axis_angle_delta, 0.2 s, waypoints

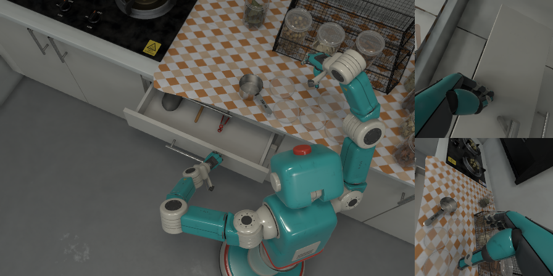R 366 -127 551, 0 0 -100, 100 0 0, 63, tips 10 -8 81, 14 69 82, 3 70 83, -8 70 80, -19 69 68. L 372 106 70, 35 -36 -87, -24 86 -45, 0, tips 9 -30 81, 15 -33 83, 3 -32 82, -8 -31 79, -18 -34 72. Camera -41 340 1417, 35 -15 -92, -35 -94 2

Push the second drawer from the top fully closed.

right position: 0.0 0.0 0.0
left position: 4.1 -4.1 0.1; rotation: 0.89 -0.42 0.16 0.1; thumb: 0.1 -0.4 -0.1; index: -0.1 0.3 -0.1; middle: 0.0 0.0 0.0; ring: 0.0 -0.2 0.1; little: 0.0 -0.1 0.0
